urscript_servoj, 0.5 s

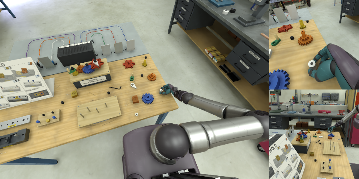R joints 90 90 48 105 52 7 -98, 471 -154 14, 24 66 -71, 94 -35 0, 7, tips 15 31 124, 15 62 125, 6 44 69, -10 40 62, -21 39 56. Torso joints 765. Base. Camera 9 139 836, 53 -9 -85, -17 -99 0
servoj([1.5713, 1.5737, 0.8326, 1.8263, 0.9013, 0.1156, -1.7063])
rq_move(236)
set_thumb([0.015, 0.031, 0.124])
set_index([0.015, 0.062, 0.125])
set_middle([0.006, 0.044, 0.069])
set_ring([-0.010, 0.040, 0.062])
set_little([-0.021, 0.039, 0.056])
set_torso([0.765])
set_base([0.000, 0.000, 0.0000])

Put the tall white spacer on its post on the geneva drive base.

servoj([1.5469, 1.3637, 0.8979, 2.0062, 0.9322, 0.1089, -1.6064])
rq_move(255)
set_thumb([0.016, 0.037, 0.123])
set_index([0.016, 0.056, 0.124])
set_middle([0.006, 0.044, 0.066])
set_ring([-0.010, 0.041, 0.058])
set_little([-0.021, 0.040, 0.053])
